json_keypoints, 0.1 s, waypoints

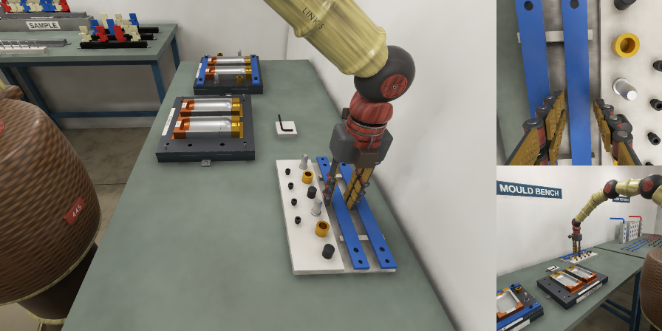R 794 68 39, -1 0 -100, -99 -11 1, 37. Camera 629 -334 481, -7 74 -67, 100 9 -1
{"arm": {"points": [795.0, 68.7, 159.5, 822.4, 71.6, 39.2, 765.6, 65.1, 39.8]}}

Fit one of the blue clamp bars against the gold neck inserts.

{"arm": {"points": [795.6, 68.9, 159.8, 804.5, 69.7, 39.7, 784.5, 67.3, 39.9]}}
